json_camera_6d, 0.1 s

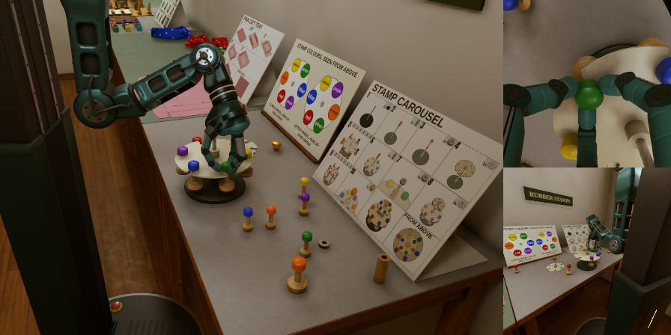R -57 -6 988, -3 88 48, -65 -39 66, 22, tips 0 -18 152, 18 10 152, -17 10 152. Base. Camera 1451, 2 -87 -49
{"arm": {"position": [-0.057, -0.006, 0.988], "rotation": [-0.760, 0.292, -0.581, -0.649, -0.385, 0.656], "gripper": 0.022, "thumb": [0.000, -0.018, 0.152], "index": [0.018, 0.010, 0.152], "middle": [-0.017, 0.010, 0.152]}, "base": [0.000, 0.000, 0.000]}

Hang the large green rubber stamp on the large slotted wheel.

{"arm": {"position": [-0.056, -0.004, 0.989], "rotation": [-0.760, 0.290, -0.582, -0.649, -0.385, 0.656], "gripper": 0.007, "thumb": [0.000, -0.013, 0.150], "index": [0.011, 0.004, 0.148], "middle": [-0.010, 0.005, 0.149]}, "base": [0.000, 0.000, 0.000]}
